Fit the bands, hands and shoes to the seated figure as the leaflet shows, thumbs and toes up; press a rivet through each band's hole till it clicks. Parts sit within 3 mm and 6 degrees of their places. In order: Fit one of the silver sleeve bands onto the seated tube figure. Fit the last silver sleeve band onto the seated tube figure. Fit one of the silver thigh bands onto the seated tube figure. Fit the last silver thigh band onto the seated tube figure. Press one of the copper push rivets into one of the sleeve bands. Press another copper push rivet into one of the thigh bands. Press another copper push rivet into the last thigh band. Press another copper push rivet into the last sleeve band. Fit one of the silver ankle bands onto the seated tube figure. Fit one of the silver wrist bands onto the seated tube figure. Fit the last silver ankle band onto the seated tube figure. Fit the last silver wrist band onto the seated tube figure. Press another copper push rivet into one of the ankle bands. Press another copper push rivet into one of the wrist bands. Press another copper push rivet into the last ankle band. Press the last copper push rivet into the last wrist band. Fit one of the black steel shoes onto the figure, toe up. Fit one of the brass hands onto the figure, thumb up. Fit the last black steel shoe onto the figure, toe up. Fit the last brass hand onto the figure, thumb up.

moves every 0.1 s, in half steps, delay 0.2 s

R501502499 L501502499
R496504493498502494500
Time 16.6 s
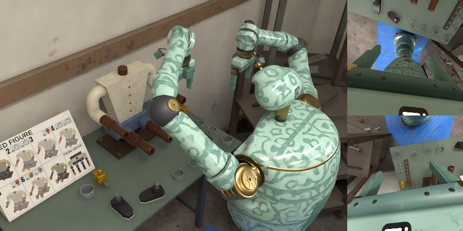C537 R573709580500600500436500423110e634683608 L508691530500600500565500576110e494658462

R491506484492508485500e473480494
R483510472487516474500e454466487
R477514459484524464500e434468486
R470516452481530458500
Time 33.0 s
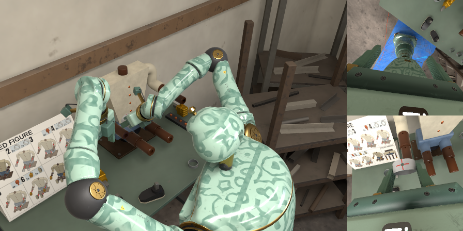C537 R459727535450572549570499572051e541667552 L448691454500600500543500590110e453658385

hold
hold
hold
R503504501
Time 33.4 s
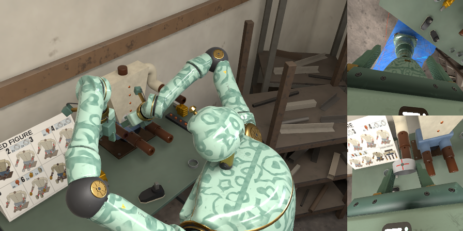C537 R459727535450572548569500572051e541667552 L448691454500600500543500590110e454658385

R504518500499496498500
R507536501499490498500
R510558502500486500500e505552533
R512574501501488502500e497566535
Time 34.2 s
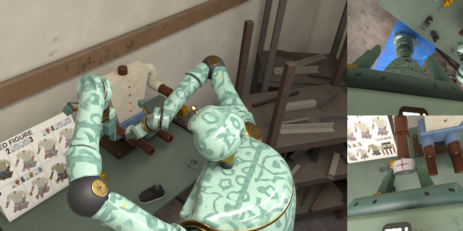C537 R462745536446571546565500576051e540679559 L449691455500600499543500590110e454658385

R497522499
hold
hold
hold
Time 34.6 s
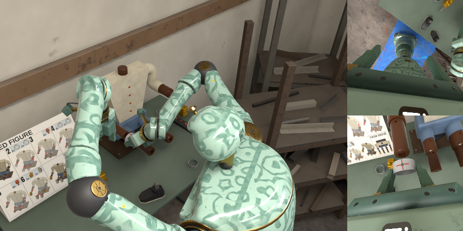C537 R461752535450572548570500572051e533685559 L449691454500600500543500590110e454658385

hold
hold
R499502498
hold
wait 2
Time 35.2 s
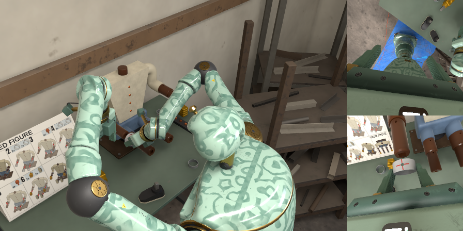C537 R461752535450572548570500572051e533685558 L449691454500600500543500590110e454658385

R489500510502500499490
R481500521502498499500
R479502521
R481502521
R477500525
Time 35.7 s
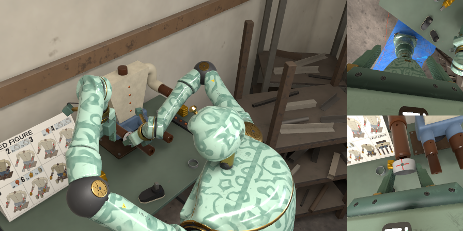C537 R459752537450572548569499572050e533685559 L449691454500600500543500590110e454658385

R470500530500500500500
R460502540
R452502548
R458500541
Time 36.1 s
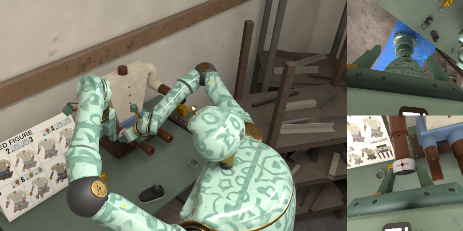C537 R453752542450572548569499572050e533687559 L449691454500600500543500590110e454658385

R470500530
R485500514
hold
R502502499
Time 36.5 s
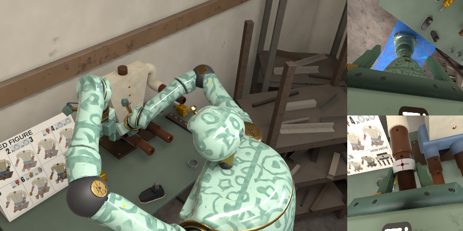C537 R444752551450572548569500572050e532690559 L449691454500600500543500590110e454658385

hold
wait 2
R498500501
R496500504
R494502505
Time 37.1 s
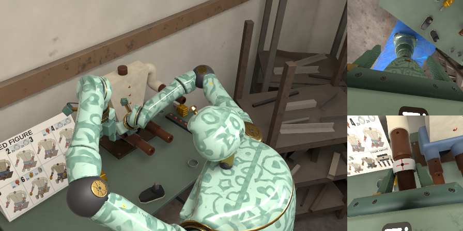C537 R444752551450572548569500572050e532690559 L449691454500600500543500590110e454658385

R492502506
R493500508498500501500
R493500508
R493502508
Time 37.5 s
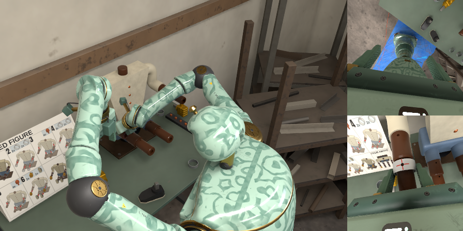C537 R442752553450572548569500572050e531690559 L449691454500600500543500590110e454658385

R492502506
hold
hold
hold
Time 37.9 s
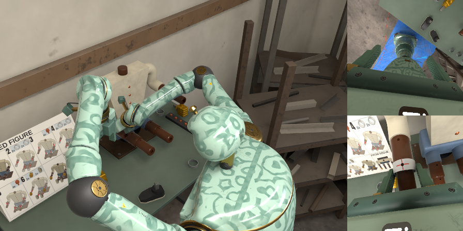C537 R440752555450572547569501572050e531691559 L449691454500600500543500590110e454658385

R495500507
R484500517
R475502526
R469502531
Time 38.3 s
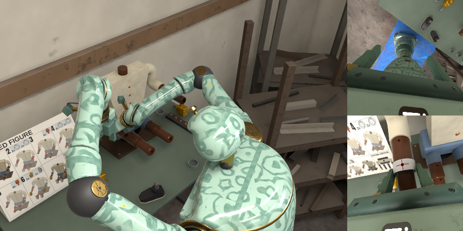C537 R440752555450572547569501572050e530691559 L449691454500600500543500590110e454658385

R472500529503498501500
R476500523
R482500518
R487500513
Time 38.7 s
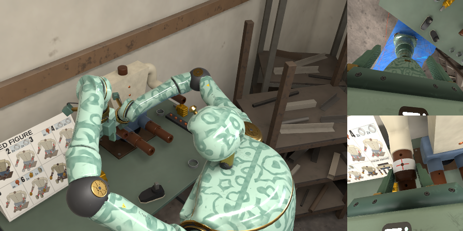C537 R434752561450572548569500573050e528693558 L449691454500600500543500590110e454658385

R491500509
hold
hold
hold
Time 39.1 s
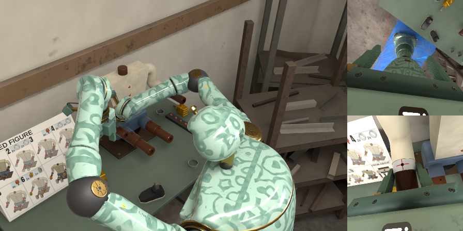C537 R431752564449572548569500573050e526694558 L449691454500600500543500590110e454658385

R500502500500500500500
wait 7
R500502500500500500519
hold
hold
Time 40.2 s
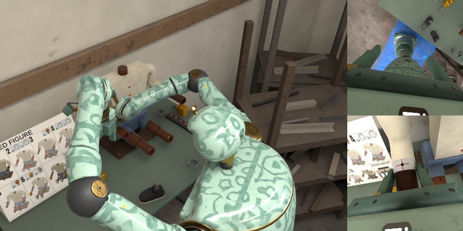C537 R431752564450572548569500573050e526694558 L449691454500600500543500590110e454658385

hold
hold
R507490492
R516476483501500502500
R526464476
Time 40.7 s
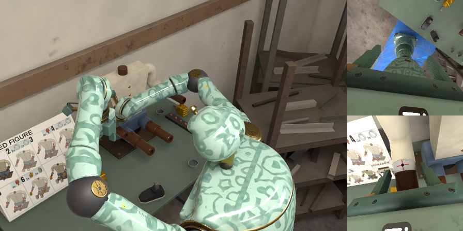C537 R430752564450572548569500573069e526694558 L449691454500600500543500590110e454658385

R532458471
R524468477
R511486490
hold
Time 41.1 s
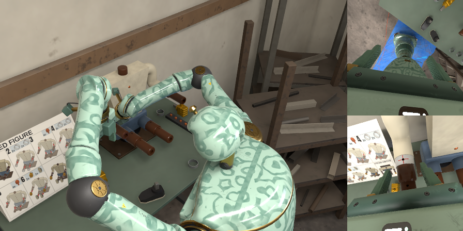C537 R435745560449571548569500573069e530690559 L449691454500600500543500590110e454658385

R500502500
hold
R514494497498496496500
R530482498497490490500
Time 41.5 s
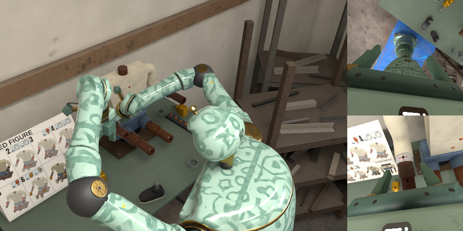C537 R436743559449572548569500573069e531688559 L449691454500600500543500590110e454658385

R558478505497484481500
R586484511498478470500
R603506518500472460500
R609534522502470450500
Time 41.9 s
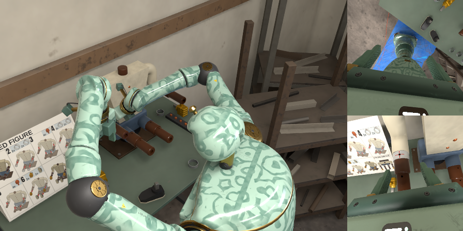C537 R443739559451576544563496577069e537687561 L449691454500600500543500590110e454658385

R609558522503470447500
R605572522502470445500e538512510
R602580521502470445500e529516508
R601580519502470445500e523534511
